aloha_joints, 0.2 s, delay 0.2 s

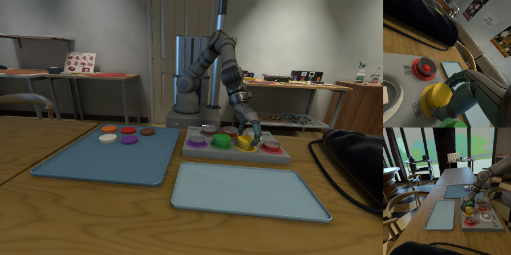R joints -71 35 -55 101 -117 -29 132, 515 248 58, 2 -1 -100, 88 48 1, 54, tips 13 6 105, 20 72 105, 5 72 106. Torso joints 396. Base. Camera 1076 102 299, -93 -6 -36, -9 100 4
[-1.240, 0.616, -0.969, 1.769, -2.034, -0.512, 2.307, 0.66, 0.013, 0.006, 0.105, 0.020, 0.072, 0.105, 0.005, 0.072, 0.106, 0.396, 0.000, 0.000, 0.000]

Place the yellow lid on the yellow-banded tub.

[-1.254, 0.623, -0.981, 1.770, -2.042, -0.508, 2.334, 0.68, 0.012, 0.005, 0.105, 0.020, 0.073, 0.105, 0.005, 0.073, 0.106, 0.396, 0.000, 0.000, 0.000]
